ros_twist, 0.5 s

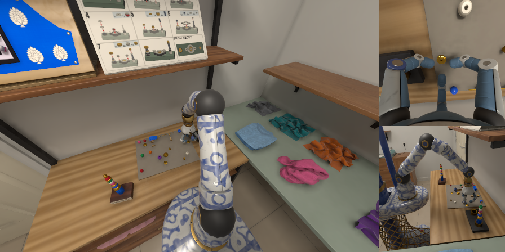R 530 -130 820, 0 0 -100, 64 77 0, 33, tips 0 -25 132, 21 13 133, -21 12 132. Base. Camera 14 115 1500, 65 -32 -69, -44 -90 0

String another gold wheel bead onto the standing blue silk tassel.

twist: {linear: {x: 0.000, y: -0.001, z: -0.056}, angular: {x: 0.00, y: 0.00, z: 0.00}}
gripper: {position: 0.023}
thumb: {thumb_x: 0.000, thumb_y: 0.012, thumb_z: 0.000}
index: {index_x: -0.008, index_y: -0.006, index_z: 0.001}
middle: {middle_x: 0.008, middle_y: -0.006, middle_z: 0.000}
cmd_vel: {linear: {x: 0.000, y: 0.000}, angular: {z: 0.000}}
